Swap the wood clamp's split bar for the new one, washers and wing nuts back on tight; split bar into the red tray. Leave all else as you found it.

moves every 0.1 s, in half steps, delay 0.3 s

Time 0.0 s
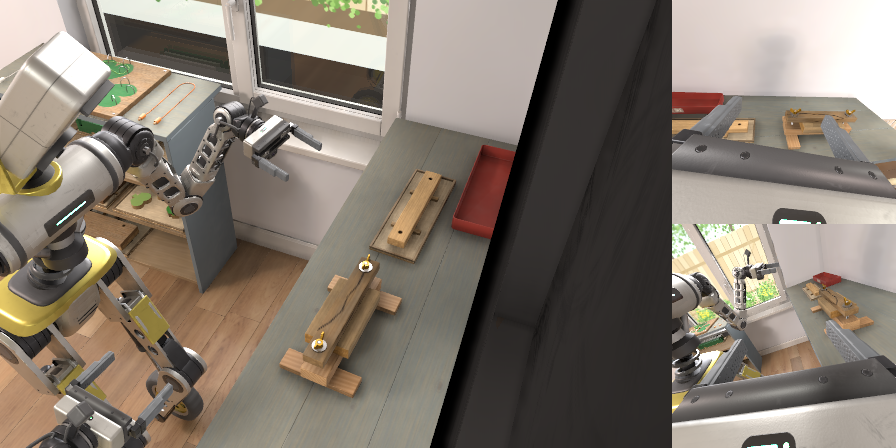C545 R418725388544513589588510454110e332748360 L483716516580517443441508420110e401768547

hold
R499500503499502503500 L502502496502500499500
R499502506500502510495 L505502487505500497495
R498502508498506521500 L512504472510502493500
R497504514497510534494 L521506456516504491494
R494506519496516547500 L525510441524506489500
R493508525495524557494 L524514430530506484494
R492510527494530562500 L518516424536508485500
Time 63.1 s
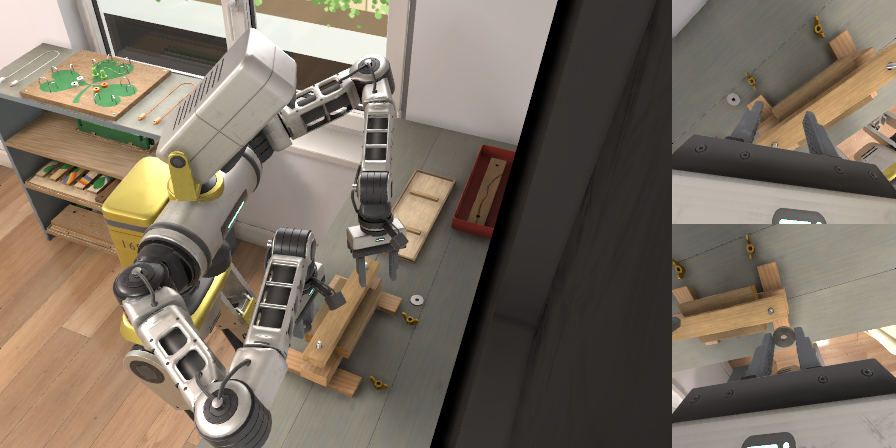C545 R484737419504600501457503410029e465693349 L523748457507598479405500468056e520677538

L549514529512440511500
L551534528510446510500
L550554526507458510500
L540564523505476507500
L527562515501492502500
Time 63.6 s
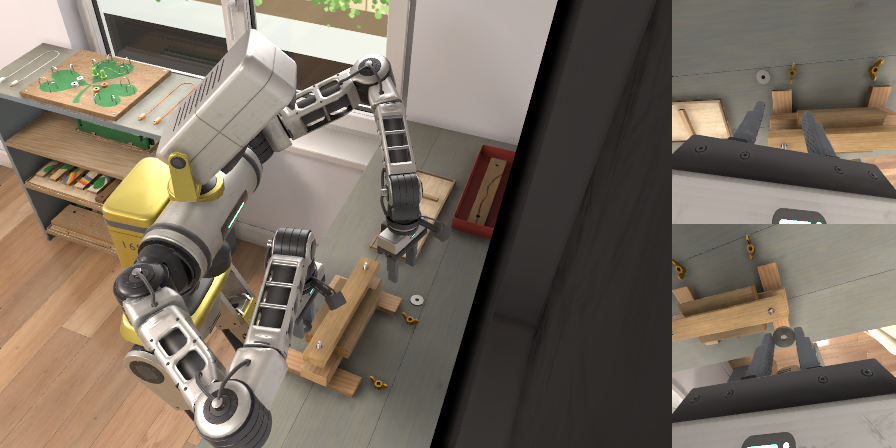C545 R484737419504600501457503410029e465693349 L536750465504600496439500421052e521676535

L517546507e507518495
L511528505
L504512502
hold
hold
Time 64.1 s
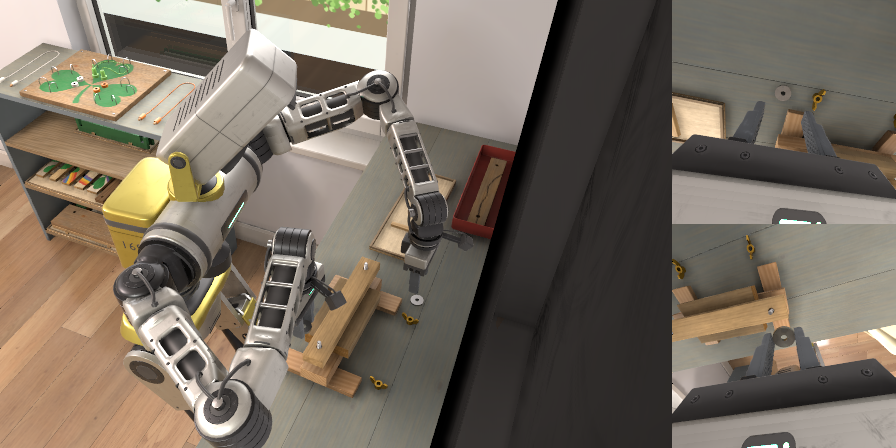C545 R484737419504600501457503410029e465693349 L546765470499600500457500410052e524684533

hold
L500500500
L500504500500500500497
L500514500
L500526500
L500540500
L502548499
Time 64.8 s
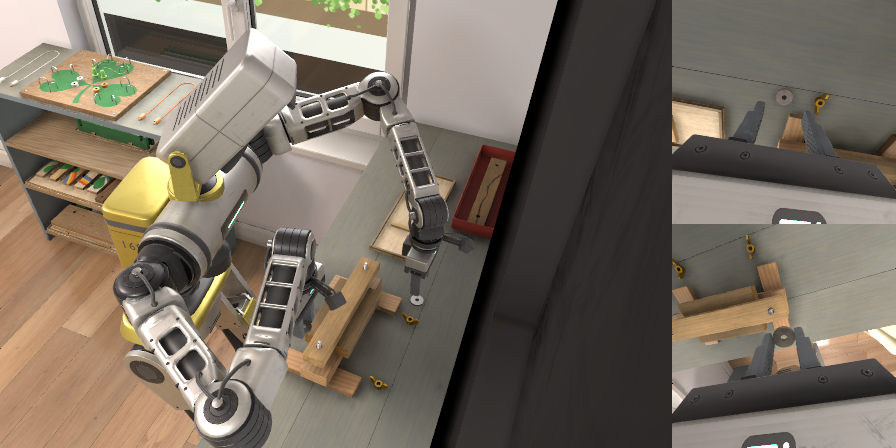C545 R484737419504600501457503410029e465693349 L547767470500600500456500410052e524685533

L500546500
L500538500
L500528500499500498497
L500518500
hold
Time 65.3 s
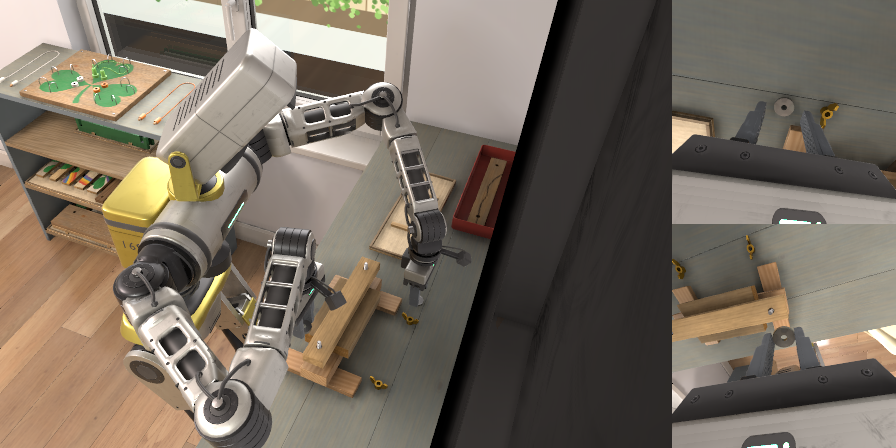C545 R484737419504600501457503410029e465693349 L547778470500600500456500410049e525690531

hold
L500500500500500500460
L500500500500500500460
L500500500500500500490
L500500500500500500490
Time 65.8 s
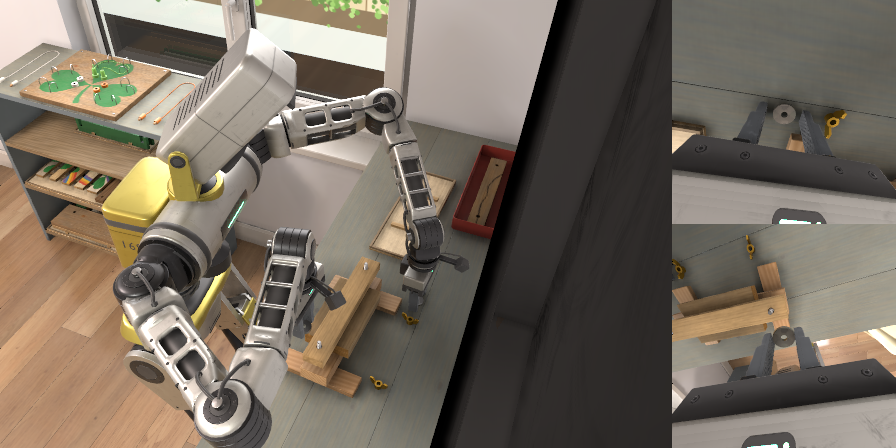C545 R484737419504600501457503410029e465693349 L547782470500600500456500410046e526693530

L500500500500500500490
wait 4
R507504503 L500492500
R513512505 L500480500
R522520511499502503500 L500462500
R529524514499502506500 L497448499
R525522512 L493432500e489460512
R516514509498500501500 L487418502e486454515
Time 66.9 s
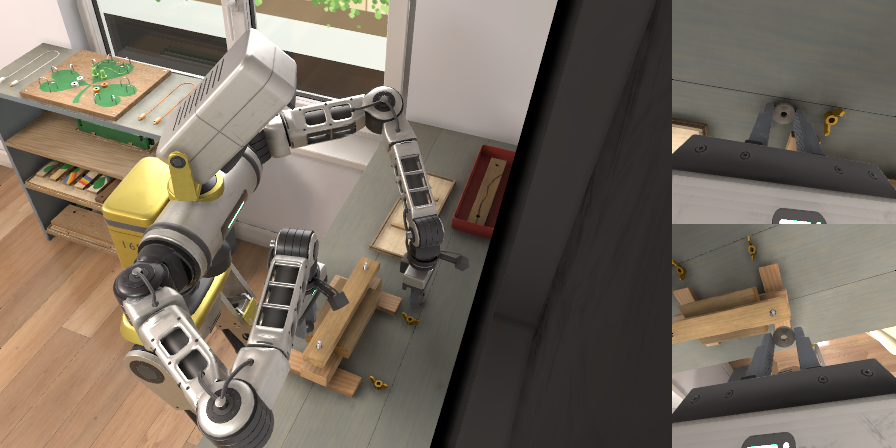C545 R486739419504600501457502410029e466694350 L547780470501600500456500410029e526691531

R507506503 L484410501e484456519
L481410504e481454518
L463418506e479458522
L443430505
L425456508
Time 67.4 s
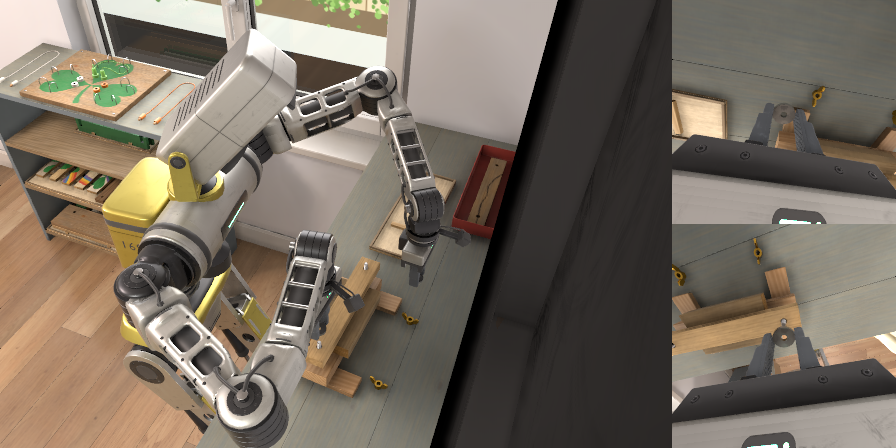C545 R491743422501600500456500410029e471696353 L544760470501600499456500410029e522681535

L415478510
L421490508
L436494505
L456496503
L473498504
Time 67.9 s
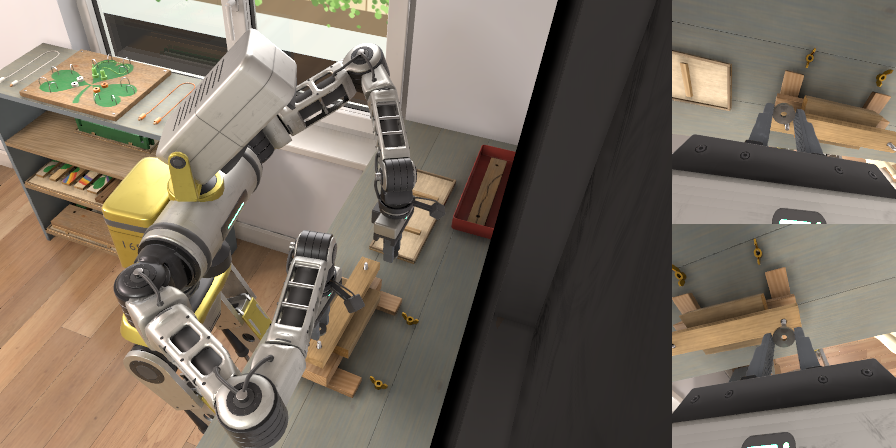C545 R491743422501600500456500410029e470697353 L527744472501600500456500410029e516672542

L487500502
hold
hold
hold
R500508500 L503508501e499496496
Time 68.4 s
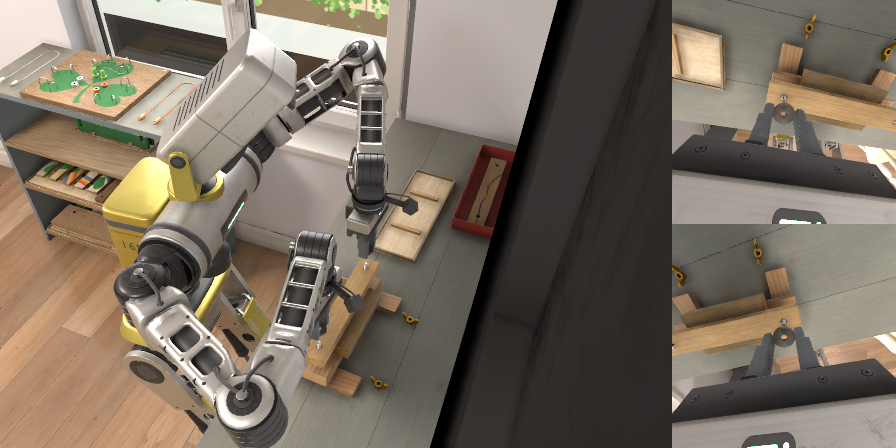C545 R491743422501600500456500410029e470696353 L516743474501600500456500410029e515670544

R498520501 L503520501
R498532501 L502532499
R501540502 L500540500
R500534500 L501534502
R500524500 L500524500
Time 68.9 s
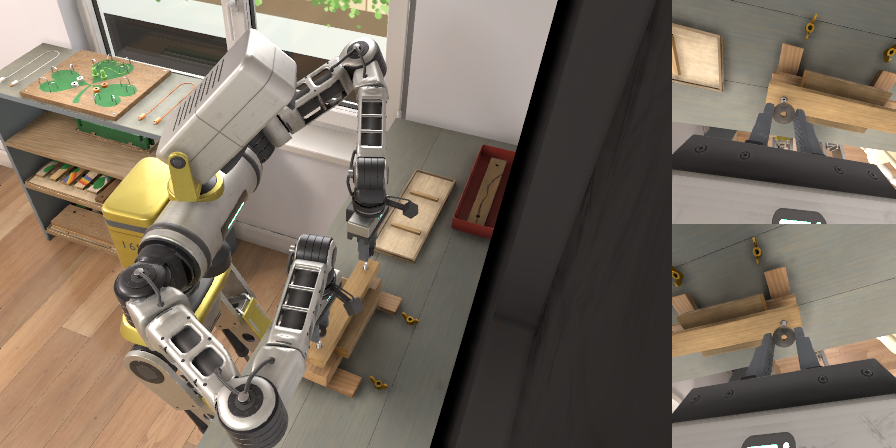C545 R491746422501600500456500410029e470698353 L517746474500600500456500410029e515670543

R500516500 L500516500
R500512500 L500512500
hold
R500502500
L500500500
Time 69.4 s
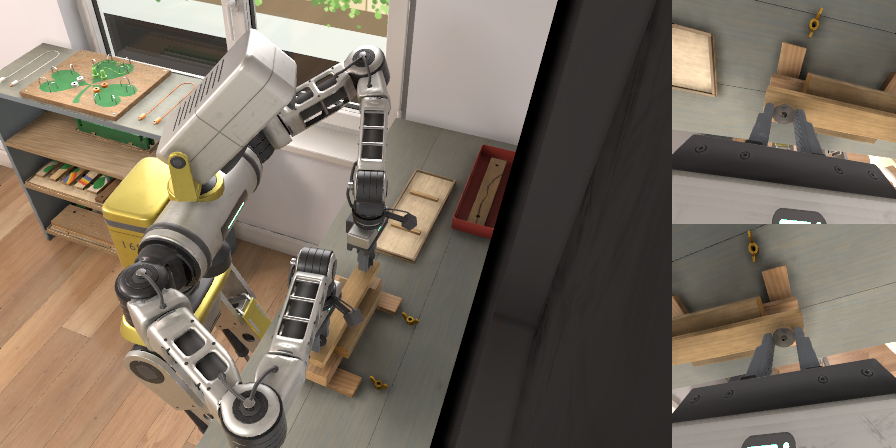C545 R491754422501600500456500410029e470702353 L517754474500600500456500410029e517674542

hold
R500502500 L500502500
R500506500 L500506500
R500510500e500496500 L500510500
R500514500 L500514500
R500512500500500500515 L500514500500500500515
R500508500
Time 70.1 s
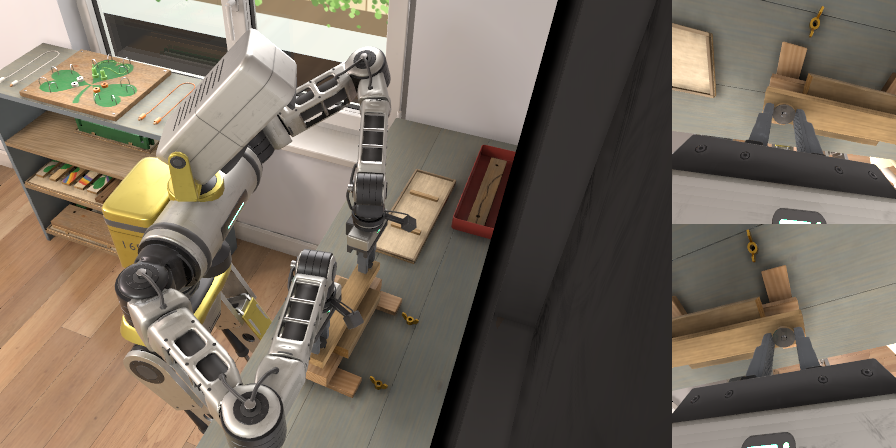C545 R491755422501600500456500410029e470703353 L517755474500600500456500410029e518674541

hold
hold
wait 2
R500490500 L500492500
R500478500 L502480499
R504462499 L505462497
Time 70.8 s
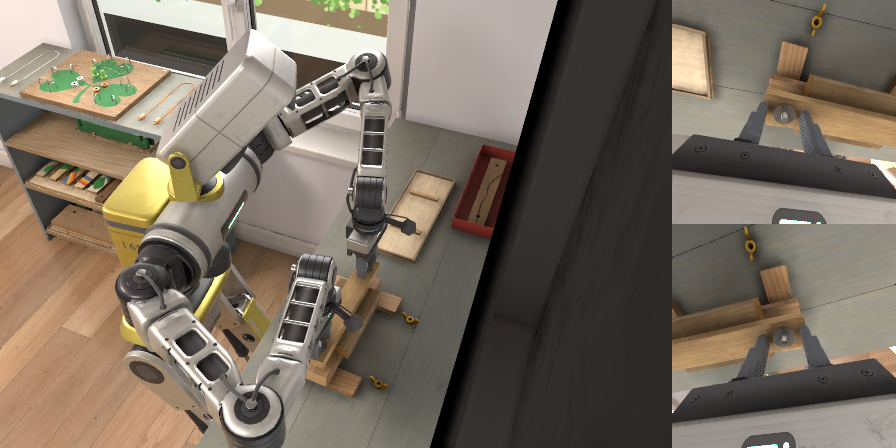C545 R491757422501600500456500410044e470703353 L517757474500600500456500410044e518676541

R517452496500500500503 L513450491500500500503
R545466488 L537466472e503484476
R575490482 L562490452501500502505e516494453
R589508478501500502500 L573508444
R589520478501500502503 L572518446500500500506
